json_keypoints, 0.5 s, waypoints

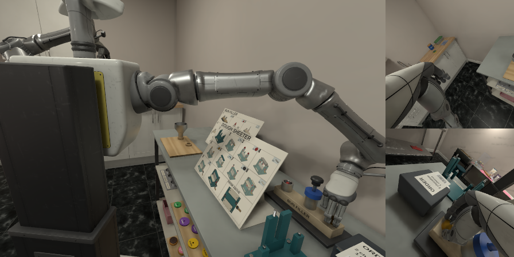R -9 -815 71, 0 0 -100, -62 79 0, 23, tips 15 30 134, 26 70 135, 7 69 135, -11 46 60. L 592 248 522, 0 0 -100, -100 0 0, 104, tips 9 10 133, 25 -112 135, 7 -113 135, -11 -113 131. Base. Camera -494 -376 491, 96 6 -29, 7 -100 4
{"right": {"points": [-9.7, -815.1, 191.1, 3.9, -831.8, 71.1, -22.5, -798.3, 71.1], "thumb": [15.2, 30.2, 133.8], "index": [25.5, 69.5, 135.0], "middle": [6.9, 68.8, 135.3], "ring": [-11.4, 45.8, 60.5]}, "left": {"points": [592.3, 247.4, 641.9, 530.2, 247.7, 522.0, 653.9, 247.7, 521.8], "thumb": [8.8, 10.0, 133.1], "index": [24.9, -112.4, 134.8], "middle": [6.5, -112.6, 135.3], "ring": [-11.3, -113.2, 131.3]}, "base": [0.0, 0.0, 0.000]}

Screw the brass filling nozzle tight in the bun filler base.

{"right": {"points": [-8.9, -813.7, 192.3, 14.9, -812.5, 72.3, -33.3, -815.2, 72.4], "thumb": [15.3, 28.4, 133.8], "index": [25.5, 72.5, 135.0], "middle": [6.8, 72.4, 135.3], "ring": [-11.4, 44.8, 65.4]}, "left": {"points": [592.2, 247.7, 642.0, 530.0, 247.8, 522.2, 653.7, 247.8, 521.9]}, "base": [0.1, 0.0, 0.001]}
